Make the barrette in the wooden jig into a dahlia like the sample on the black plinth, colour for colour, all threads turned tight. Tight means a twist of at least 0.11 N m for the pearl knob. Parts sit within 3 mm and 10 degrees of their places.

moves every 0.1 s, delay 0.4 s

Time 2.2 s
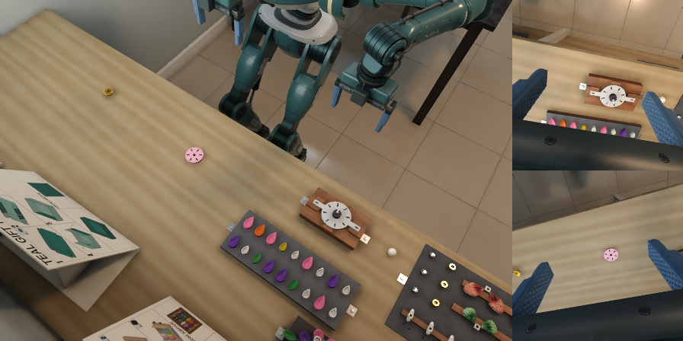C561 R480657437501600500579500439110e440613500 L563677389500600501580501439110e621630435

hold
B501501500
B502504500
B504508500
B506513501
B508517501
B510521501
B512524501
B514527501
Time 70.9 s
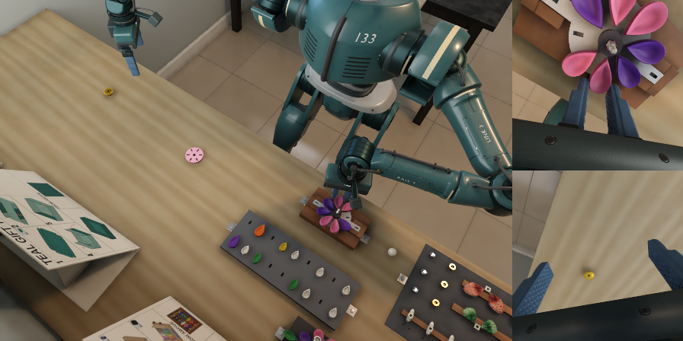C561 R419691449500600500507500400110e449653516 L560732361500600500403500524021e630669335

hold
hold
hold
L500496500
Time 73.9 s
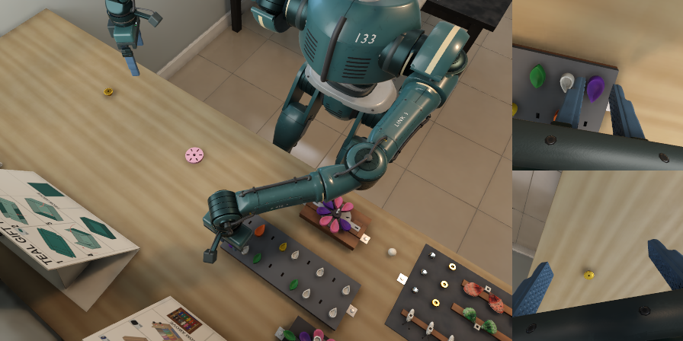C561 R419691449500600500507500400110e449653516 L486730328500600500419500559029e558668349

hold
L500501500
L500503501
L500506501
L501508501
L501510500
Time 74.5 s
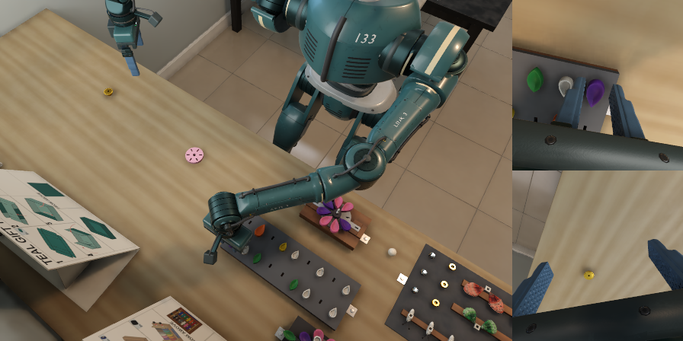C561 R419691449500600500507500400110e449653516 L486731328500600500419500559029e558668349

L500509500
L499507500
L500504500
L500502500
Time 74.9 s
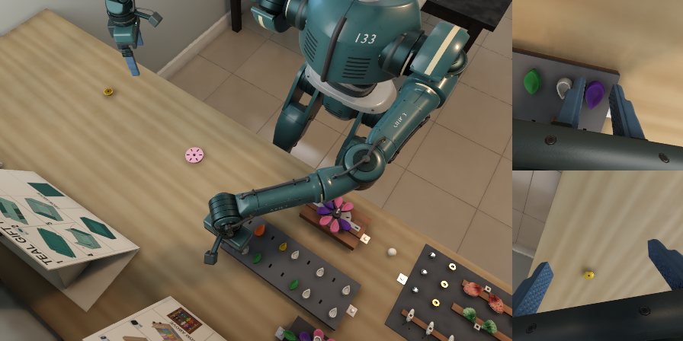C561 R419691449500600500507500400110e449653516 L486734328500600500419500559029e558670350

hold
L500500500500500500488
hold
L500500500
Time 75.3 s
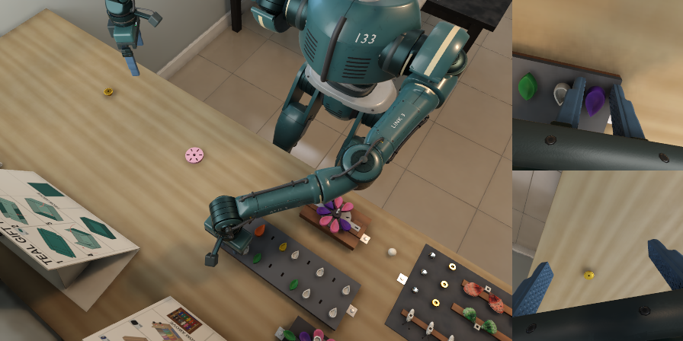C561 R419691449500600500507500400110e449653516 L486736328500600500419500559029e557671350

hold
hold
L500500500500500500495
hold
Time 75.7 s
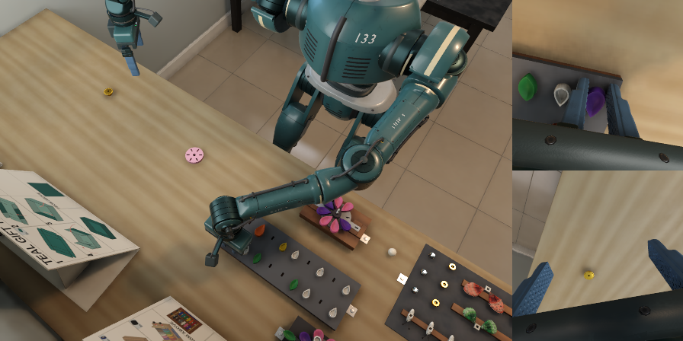C561 R419691449500600500507500400110e449653516 L486736328500600500419500559022e557671350

hold
L500497500
L500492500
L500484500500499500500e502490496
L502477501500498500500e505485492
L508473501500495500500
L516473503500490500500
L527477505500482500500
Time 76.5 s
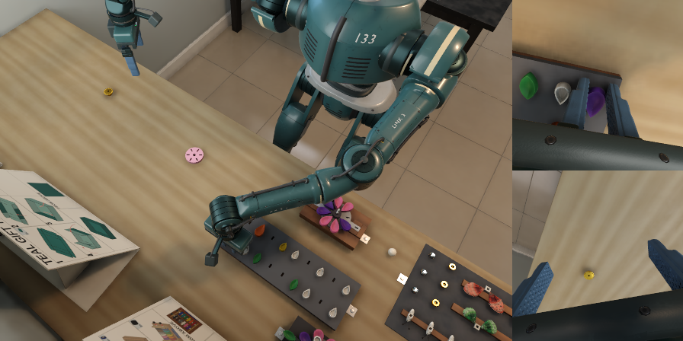C561 R419691449500600500507500400110e449653516 L486734328500600500419500559021e558669350

L538482508501475500500
L548490510501468499500
L554497512501464499500
L557500513501461499500e557501482
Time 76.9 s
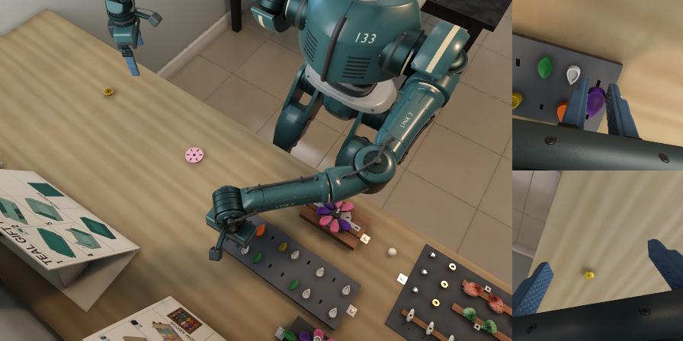C561 R419691449500600500507500400110e449653516 L489725329500600499415500553021e563665345

L558501513501460500500
L559501513501460500500
L558501513501461499500
L558501512501461499500
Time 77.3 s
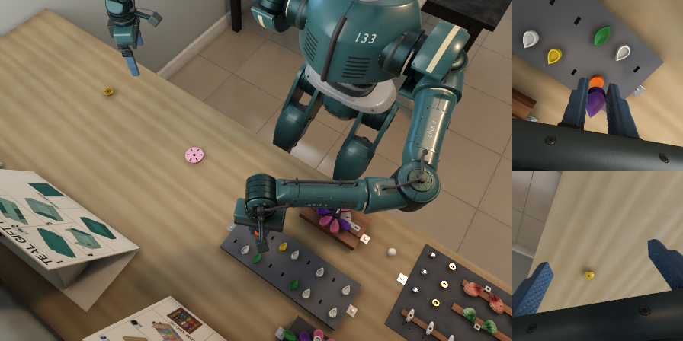C561 R419691449500600500507500400110e449653516 L510720333500600499400500506021e589665333

L558500512501461499500
L558500513501461499500
L556501512501462499500
L550502511501466500500
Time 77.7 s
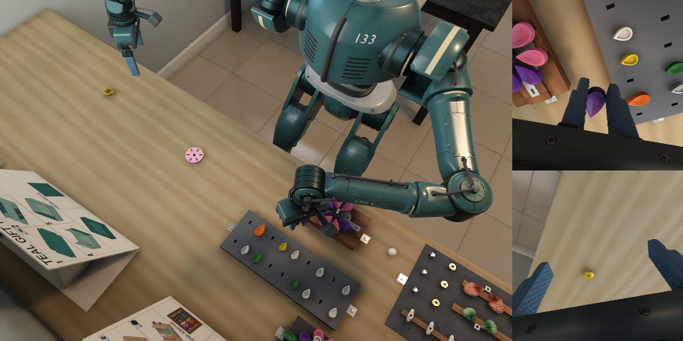C561 R419691449500600500507500400110e449653516 L534720338500600499412499452021e612666331

L542502509500471500500
L531505507500478499500
L520510504501486499500
L510514502501493500500
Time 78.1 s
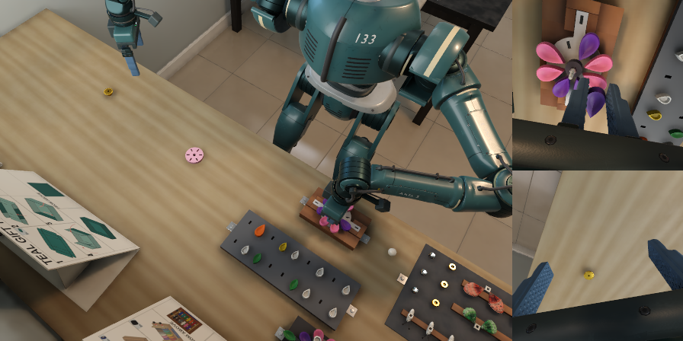C561 R419691449500600500507500400110e449653516 L555720343500600499445500417021e630666334

L504514500
L501511500
L500507500
L500504500
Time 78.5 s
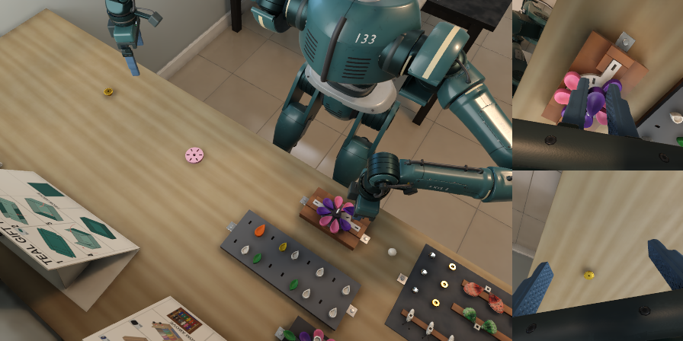C561 R419691449500600500507500400110e449653516 L568722346500600500474500403021e644665339

hold
hold
hold
hold
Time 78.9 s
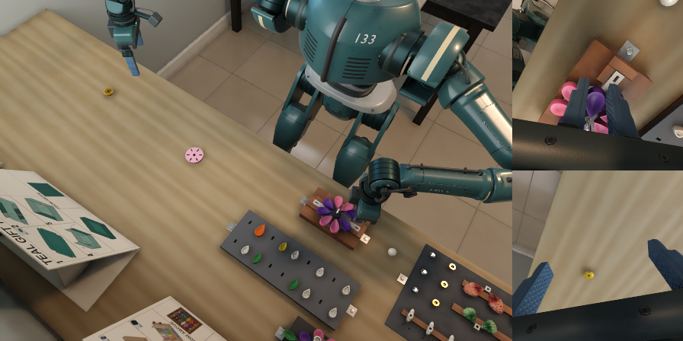C561 R419691449500600500507500400110e449653516 L570727346500600500476500403021e645666340

L500501500
L500503500e497496499
L500505500e497497499
L499505500500499500500e499502500
L500506500e499505501
L500505500e499502500
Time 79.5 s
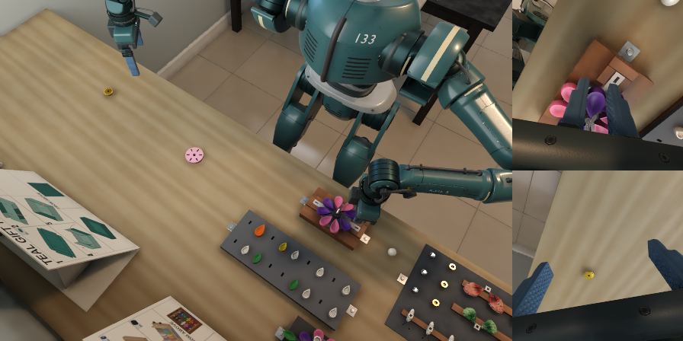C561 R419691449500600500507500400110e449653516 L570728346500600500476500403021e645666340

L500505500
L500504500
L500504500
L500503500
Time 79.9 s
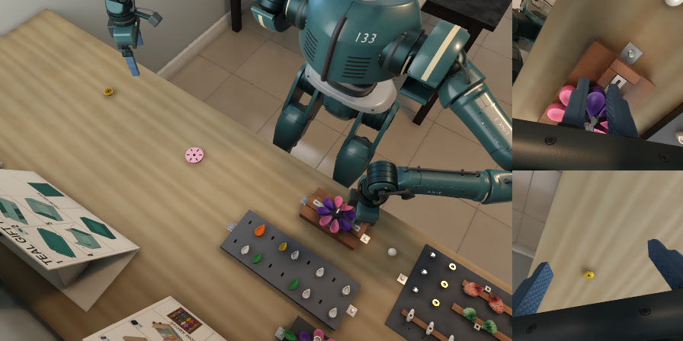C561 R419691449500600500507500400110e449653516 L570730346500600500477500403021e644666340

L500503500
hold
L500502500
L499501500500500500510
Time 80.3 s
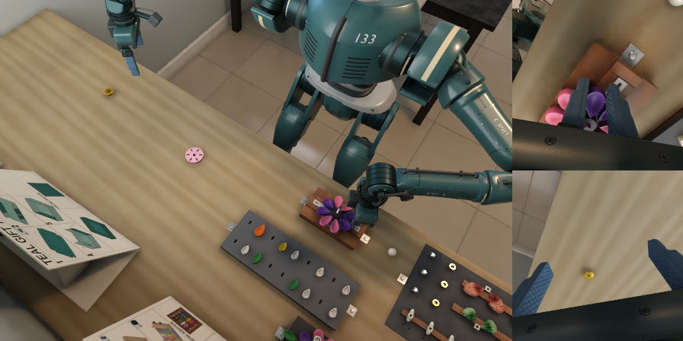C561 R419691449500600500507500400110e449653516 L569732346500600500477500403021e644667340

L500500500500500500505
L500500500
hold
hold
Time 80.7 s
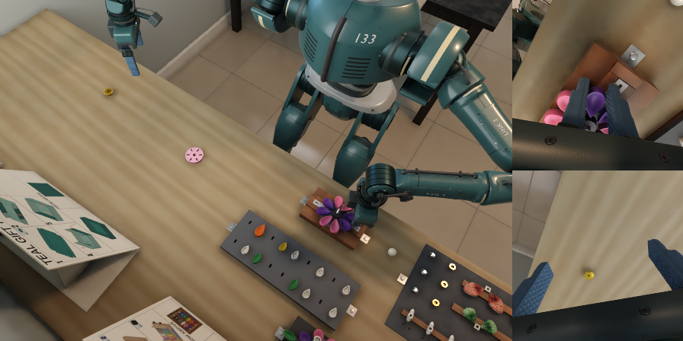C561 R419691449500600500507500400110e449653516 L569732346500600500477500403025e644667340

hold
L501496500
L501492500
L500485499499499500500
L497481498499498500500
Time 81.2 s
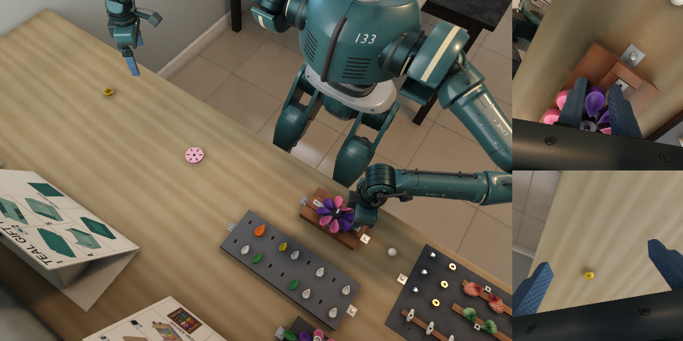C561 R419691449500600500507500400110e449653516 L569732346500600500477500403026e644667340

L490480496500494500500
L481482492500490500500
L469489487500485500500
L460496484500480500500
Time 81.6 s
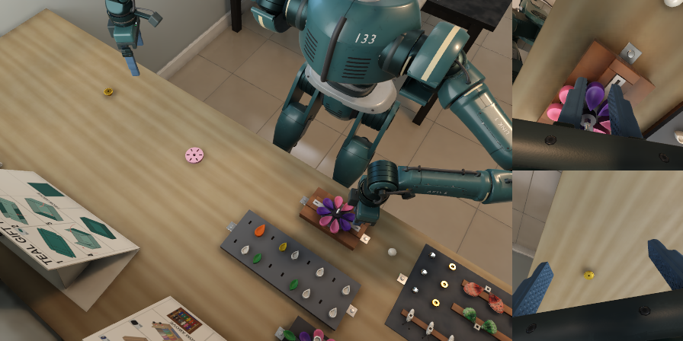C561 R419691449500600500507500400110e449653516 L569728346500600499478499402026e645666340

L453499481500477500500
L449500480500475500500e449504488
L447500479500474500500e448502491
L447500479500473500500e448503495
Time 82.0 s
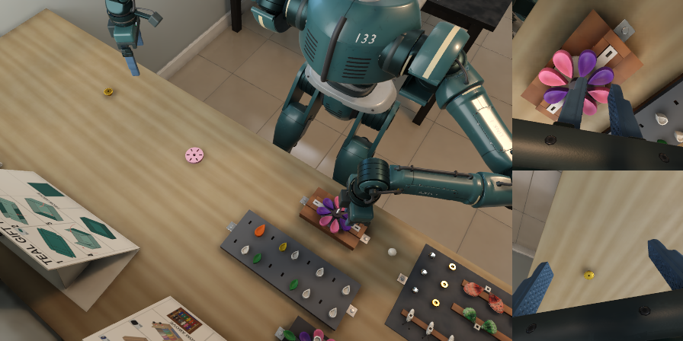C561 R419691449500600500507500400110e449653516 L558722341500600499499499400026e633666335

L447501479500473501500e448504499
L447500479499474501500e448501502
L448500478499474501500e448498505
L450500479499475500500
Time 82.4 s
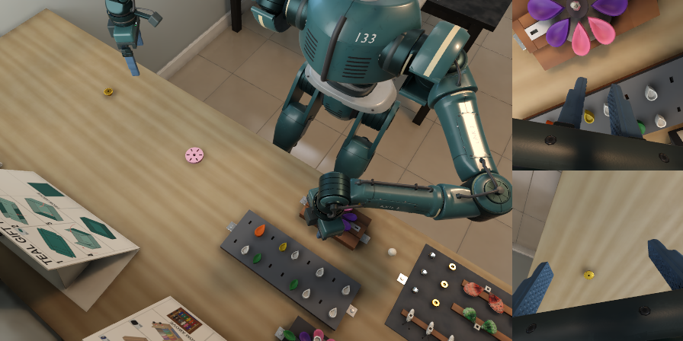C561 R419691449500600500507500400110e449653516 L536722332501600500535500406026e611668331

L456502482499478500500
L464505486499482501500
L476510489499488501500
L486515493499493501500
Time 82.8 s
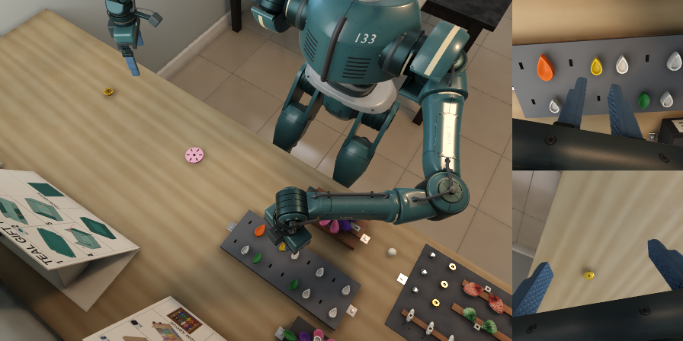C561 R419691449500600500507500400110e449653516 L517722325501600500564500423026e595668332

L494518496
L497517498
L500513499
L500508500500500500500
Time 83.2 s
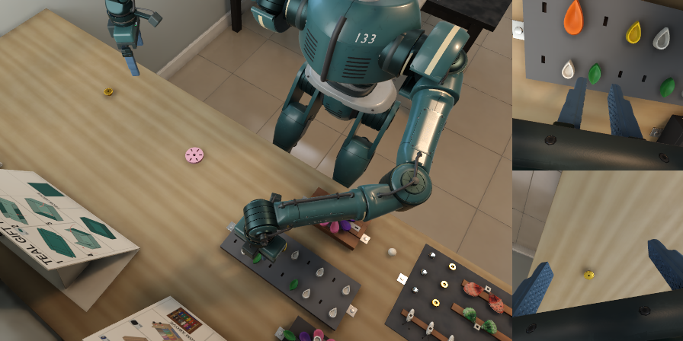C561 R419691449500600500507500400110e449653516 L504726320501600500580499440026e577669338

L500504500
L500501500
hold
hold
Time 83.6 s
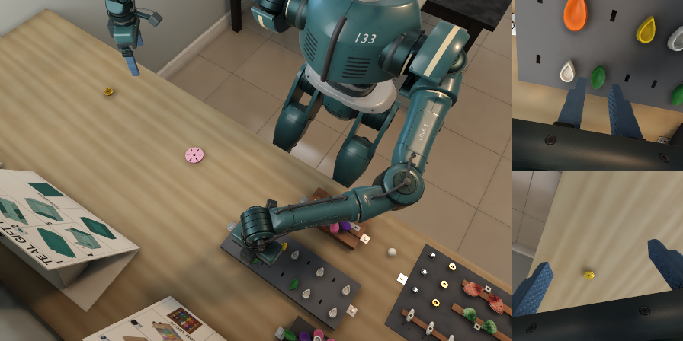C561 R419691449500600500507500400110e449653516 L503731319501600500580499440026e576671339

hold
L500501500
L500503500
L500506501
L500508501
L500510501
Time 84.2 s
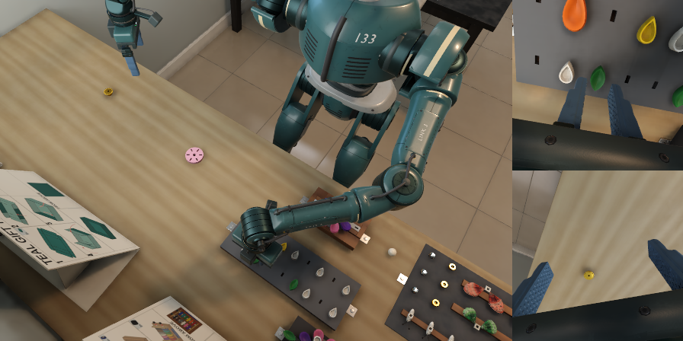C561 R419691449500600500507500400110e449653516 L503731319501600500580499441026e576672339

L500510500
L500507500
L500504500
hold
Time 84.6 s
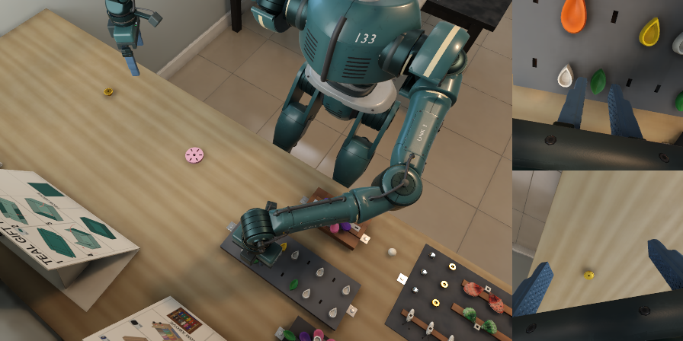C561 R419691449500600500507500400110e449653516 L503734320501600500580499441026e576673339

hold
L500500499500500500487
hold
hold
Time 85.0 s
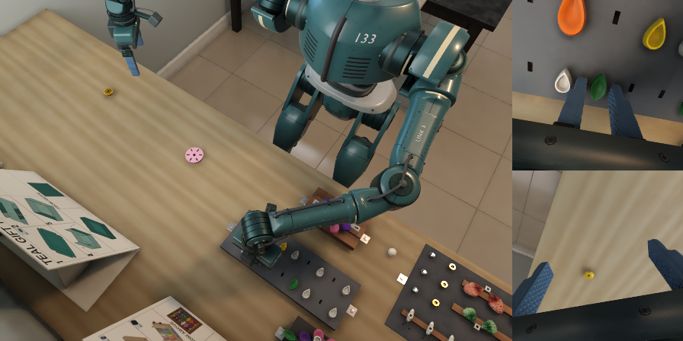C561 R419691449500600500507500400110e449653516 L503737320501600500580499441026e575674340

hold
hold
hold
L500496500
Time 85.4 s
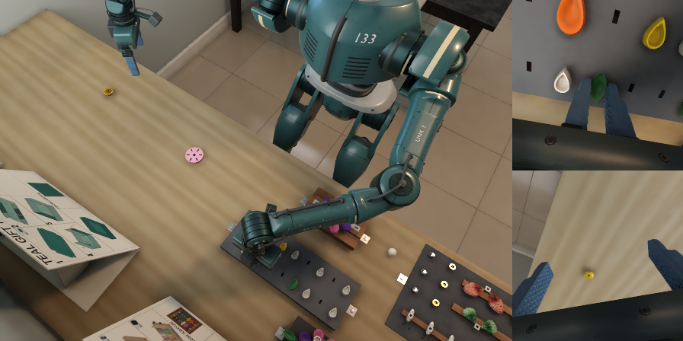C561 R419691449500600500507500400110e449653516 L503737319501600500580499441017e575674340

L500492501
L501485501500501500500
L503481503500503500500
L508479508500509500500
L515481516500517500500e521490489
L524486524500527500500
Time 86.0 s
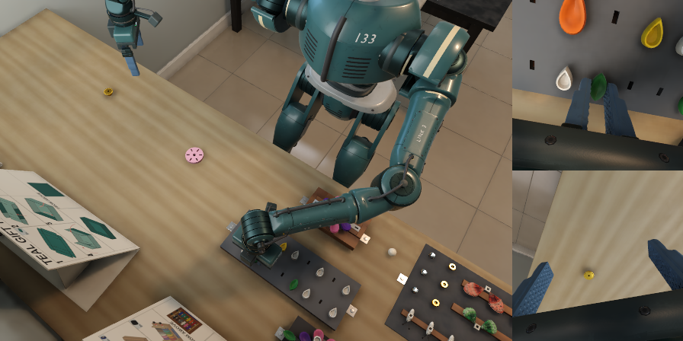C561 R419691449500600500507500400110e449653516 L503733320501600500580499440017e576673339

L531493530500534499500
L534499534501538499500
L535501536501540499500
L537501537501541499500
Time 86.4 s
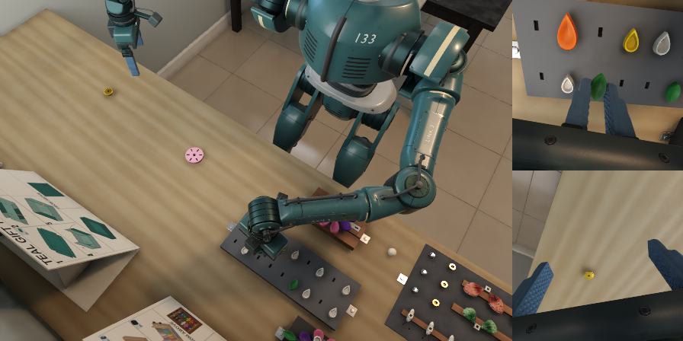C561 R419691449500600500507500400110e449653516 L507726324500600499569499427017e581670336

L537500537501542499500e531497496
L536501536501541499500e529496497
L535501535500540500500
L531501531500535500500
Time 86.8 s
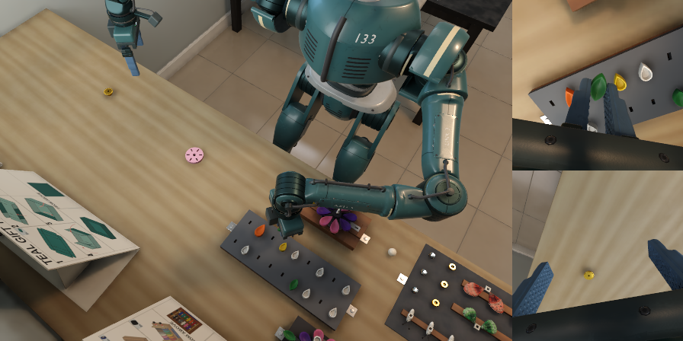C561 R419691449500600500507500400110e449653516 L521725338500600499521499402017e595670332

L526500526501530499500
L517502518501520499500
L510504510501512499500
L504506504
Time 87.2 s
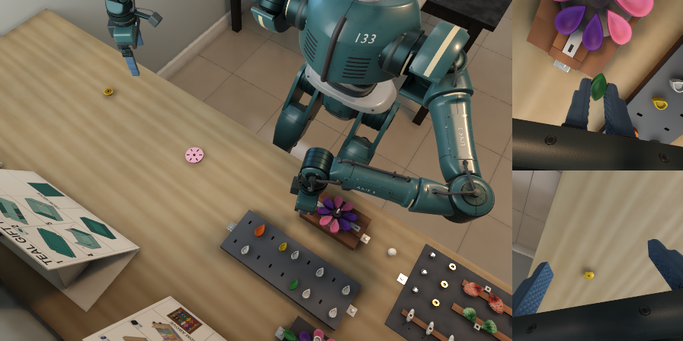C561 R419691449500600500507500400110e449653516 L536725352500600499464499407017e607669331

L501505501
L500503500
L500501500
hold
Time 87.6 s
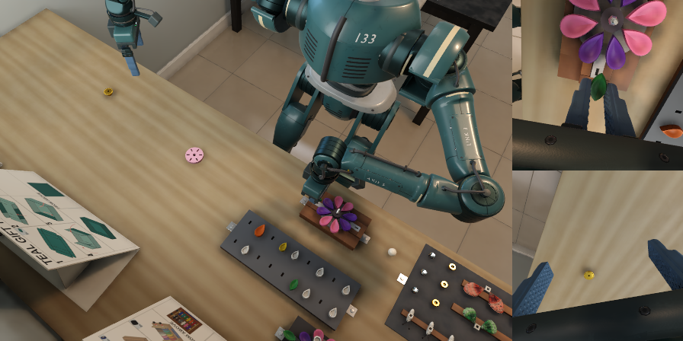C561 R419691449500600500507500400110e449653516 L543726359501600500441500419017e613670331

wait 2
L500501500
L500503500
L500505500
L500505500
L500506501
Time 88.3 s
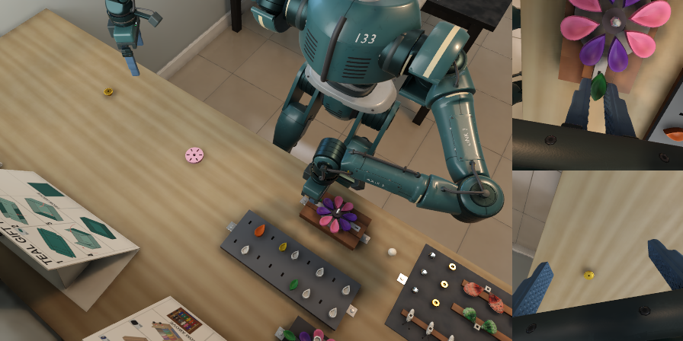C561 R419691449500600500507500400110e449653516 L543727359501600500441500419017e613670331

L500506501
L500505501
L499504500
L499504500
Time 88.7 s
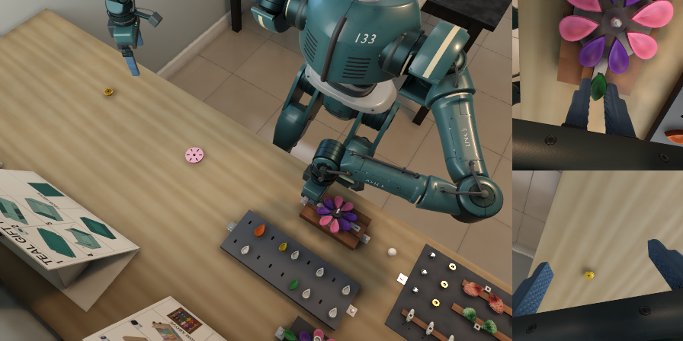C561 R419691449500600500507500400110e449653516 L543729359501600500441500419017e613671332

L500503500
L500503500
hold
L500502500
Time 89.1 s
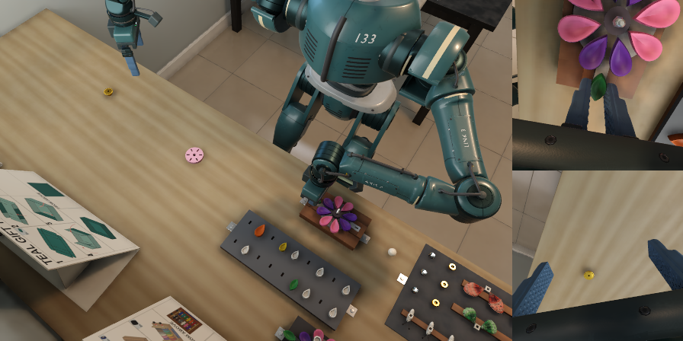C561 R419691449500600500507500400110e449653516 L543731359501600500441500419017e613672332

L500501500499501500510
L500500500499500500506
L500500500500500500500
hold
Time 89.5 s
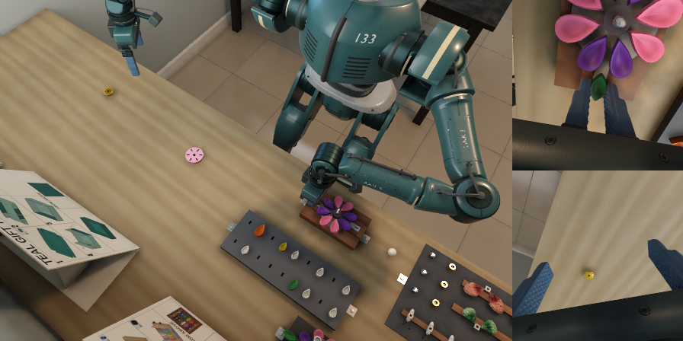C561 R419691449500600500507500400110e449653516 L542732359501600500441500419017e613673332

hold
hold
L500496500
L499492500
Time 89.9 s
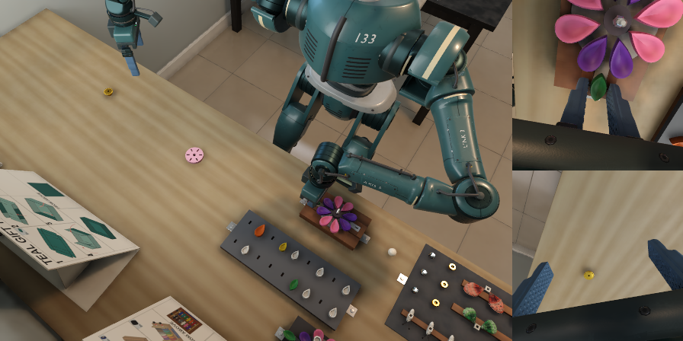C561 R419691449500600500507500400110e449653516 L542733359501600499441500419023e612673332

L498488497500497501500
L496487492500493500500
L494490481500485500500
L491495471500477500503
L489499460500468500500e500495499
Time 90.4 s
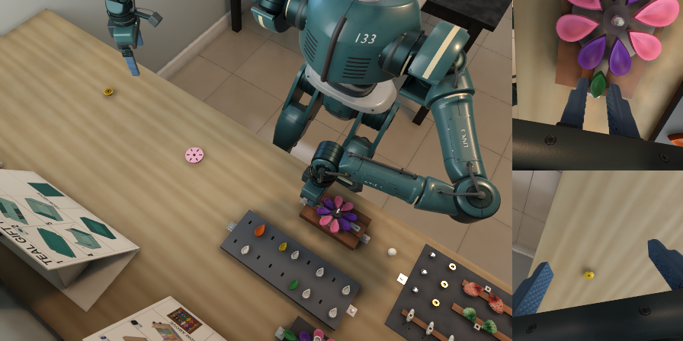C561 R419691449500600500507500400110e449653516 L542730359501600500441500419023e612672332

L486500453500463500500
L485500449500460500500
L485500448499459500500
L486500449499459500500
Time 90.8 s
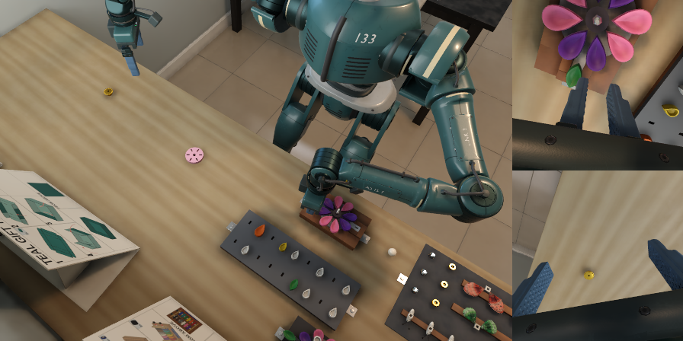C561 R419691449500600500507500400110e449653516 L539727350500600500464500407026e613670331

L485500449499460501500
L485500450499461501500
L486500452499463500500
L489501461500469500500e477496501
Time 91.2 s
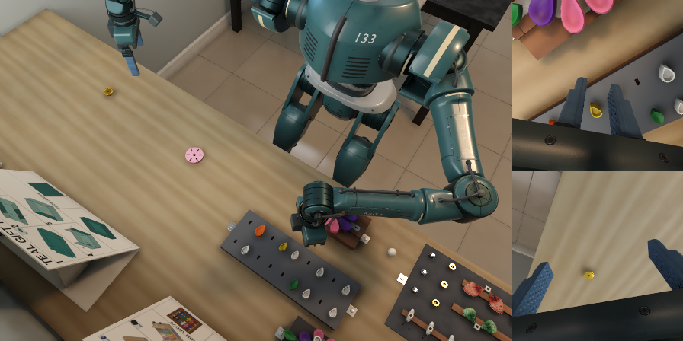C561 R419691449500600500507500400110e449653516 L533727327501600500527500404026e608670331

L492503471500476500500
L495506482499486500500
L497509491499494500500
L499510497499498501500
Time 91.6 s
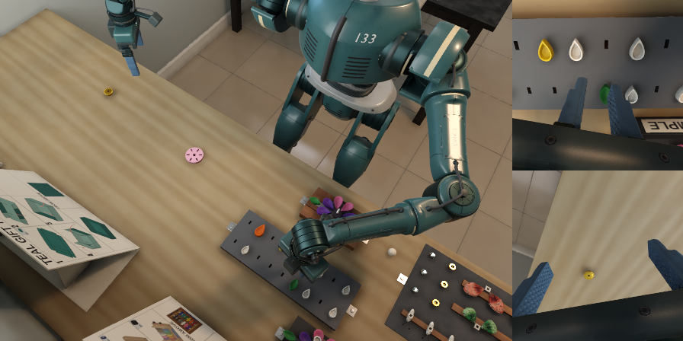C561 R419691449500600500507500400110e449653516 L528727309501600500568499427026e601670332

L500508499
hold
hold
hold
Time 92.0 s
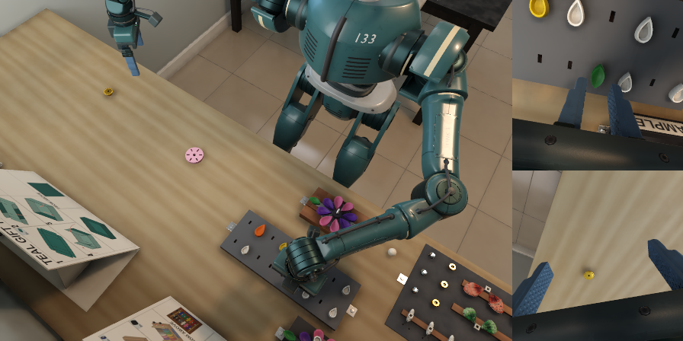C561 R419691449500600500507500400110e449653516 L526730303501600500581500441026e595670332

L500502500
L500503501
L499506501
L499508501
L500510501
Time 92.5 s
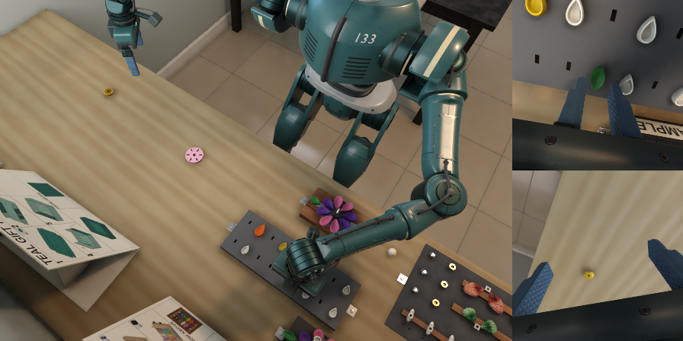C561 R419691449500600500507500400110e449653516 L526731303500600500581500441026e595671332

L500509500
L500507500
L500505500
hold
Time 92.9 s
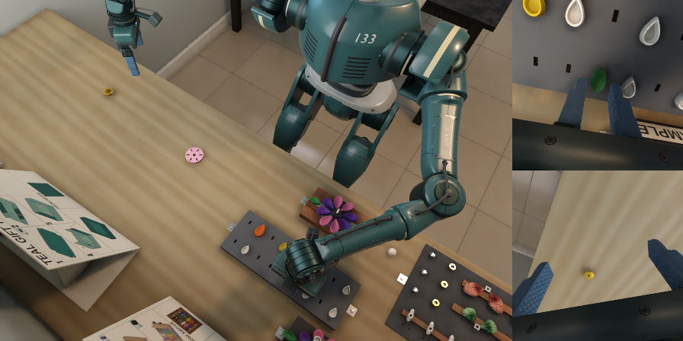C561 R419691449500600500507500400110e449653516 L526733303500600500581500441026e595672333

hold
L500500500500500500487
hold
hold
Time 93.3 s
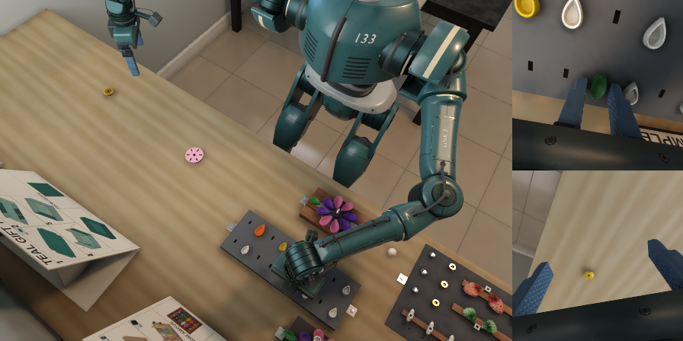C561 R419691449500600500507500400110e449653516 L526737303500600500581500441026e595673333

hold
hold
hold
L500496500
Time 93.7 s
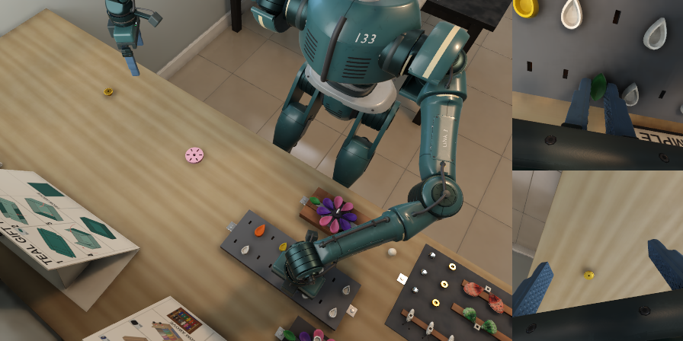C561 R419691449500600500507500400110e449653516 L526737303500600500581500441017e595673333

L500492500
L501485501500499500500
L503480503500497500500
L510478508500490500500
L517480514500483500500
L527487521501474500500
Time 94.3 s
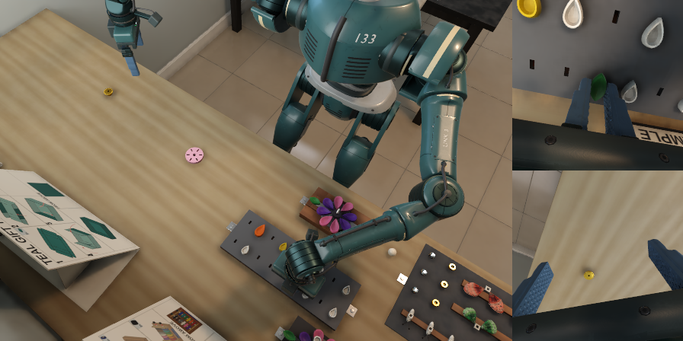C561 R419691449500600500507500400110e449653516 L526735303500600500581500441017e595673333

L534493527501466500500e541498499
L539498530501461500500e546500502
L541500532501460500500e544499504
L542501533501459499500
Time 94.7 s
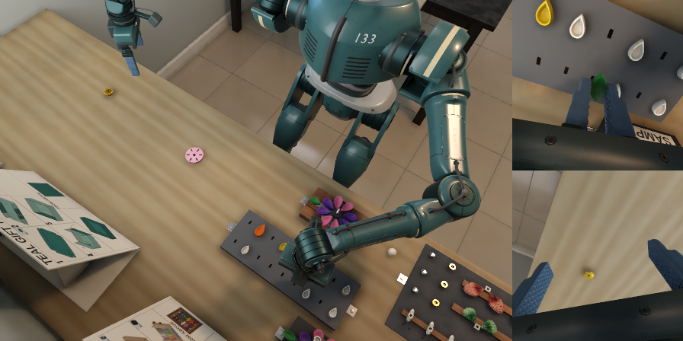C561 R419691449500600500507500400110e449653516 L532726309500600499592500461017e605670331

L541501533501459499500
L541500532501459500500
L540501531501460500500
L535500528500464500500
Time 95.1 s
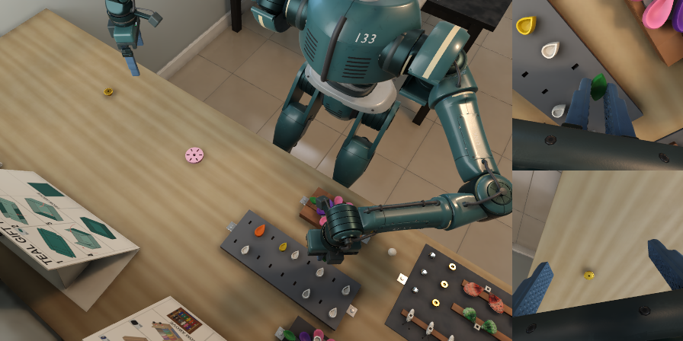C561 R419691449500600500507500400110e449653516 L547725320500600499600500509017e619670332

L529501523500470500500
L519502516501480500500
L511504509501488500500
L505505504
